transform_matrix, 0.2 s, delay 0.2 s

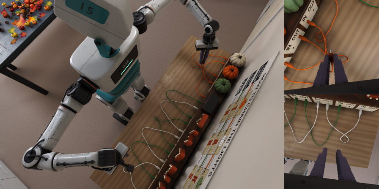R 370 -371 231, 6 0 -100, 0 -100 0, 26. L 423 413 91, 16 -21 -96, -81 -59 0, 12. Base. Camera 493 -247 1123, -25 22 -94, 82 57 -9
right matrix: 0.998 -0.003 0.057 0.370 -0.003 -1.000 0.004 -0.371 0.057 -0.004 -0.998 0.231; gripper: 0.026
left matrix: 0.564 -0.811 0.157 0.423 -0.783 -0.585 -0.211 0.413 0.263 -0.003 -0.965 0.091; gripper: 0.012
base: 0.000 0.000 0.000

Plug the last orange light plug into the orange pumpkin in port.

left matrix: 0.905 -0.344 0.251 0.450 -0.333 -0.939 -0.087 0.437 0.265 -0.005 -0.964 0.085; gripper: 0.000
